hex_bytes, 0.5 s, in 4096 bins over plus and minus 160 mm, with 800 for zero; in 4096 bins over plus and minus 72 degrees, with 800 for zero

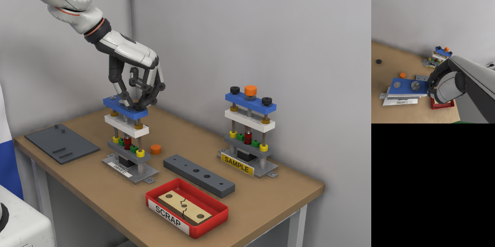R -128 432 1059, -1 100 0, 96 1 27, 13, tips 20 50 175, 34 85 178, 8 85 177, -14 61 80, -31 60 72. Base. Camera 651, 0 42 91, 100 1 0

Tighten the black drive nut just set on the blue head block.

81B81C7FE7FB809DEEFF88127FE7FE7FE7F37FA800800800800800800800800800800800800
